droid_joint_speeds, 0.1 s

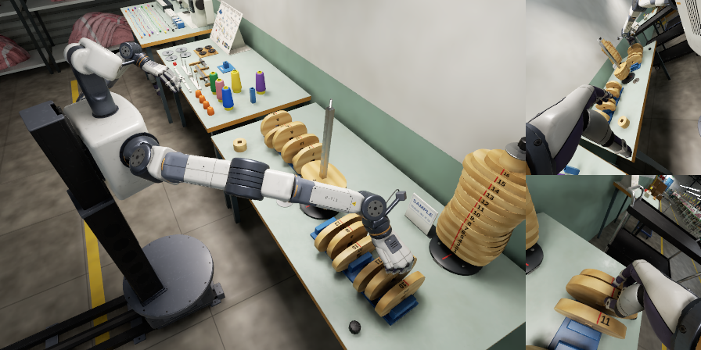R joints -54 114 7 45 100 -48 83, 449 -854 171, 17 -3 -99, -17 -99 0, 7, tips 15 31 124, 15 62 125, 7 44 65, -10 41 58, -21 41 52. L joints 6 69 26 130 121 -78 -26, 355 251 334, 12 -32 -94, -32 88 -34, 96, tips 15 12 123, 21 -106 124, 4 -106 125, -13 -107 122, -28 -104 102. Torso joints 593. Base. Camera -110 -998 998, 44 58 -69, 76 -65 -6

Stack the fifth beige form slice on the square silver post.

[0.70, 0.18, -0.57, 0.25, -0.07, -0.14, 0.10, 1.00, 0.000, 0.000, 0.000, 0.000, 0.000, 0.000, 0.000, 0.000, 0.000, 0.000, 0.000, 0.000, 0.000, 0.000, 0.000, 0.00, 0.00, 0.00, -0.01, 0.01, -0.01, -0.01, 0.00, 0.000, 0.000, 0.000, 0.000, 0.000, 0.000, 0.000, 0.000, 0.000, 0.000, 0.000, 0.000, 0.000, 0.000, 0.000, -0.003, 0.000, 0.000, 0.00]
